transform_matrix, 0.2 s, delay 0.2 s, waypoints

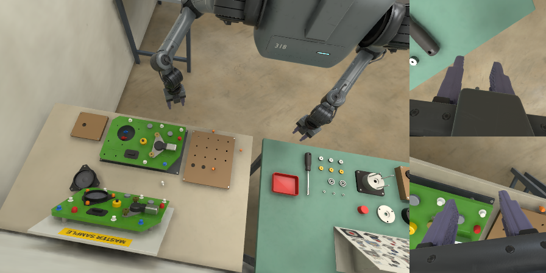R 89 -439 161, 0 0 -100, -48 88 0, 58. L 130 200 142, 0 0 -100, -71 -71 0, 39. Base. Camera 667 -244 1135, -40 -2 -92, -17 98 5
right matrix: -0.879 -0.478 0.001 0.089 -0.478 0.879 0.002 -0.439 -0.002 0.001 -1.000 0.161; gripper: 0.058
left matrix: 0.707 -0.707 0.003 0.130 -0.707 -0.707 -0.002 0.200 0.003 -0.001 -1.000 0.142; gripper: 0.039
base: 0.000 0.000 0.000

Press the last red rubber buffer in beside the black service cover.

right matrix: -0.881 -0.474 -0.002 0.090 -0.474 0.881 0.004 -0.439 0.000 0.005 -1.000 0.161
left matrix: 0.706 -0.708 0.006 0.130 -0.708 -0.706 -0.005 0.199 0.007 -0.001 -1.000 0.142
base: 0.026 -0.123 0.004
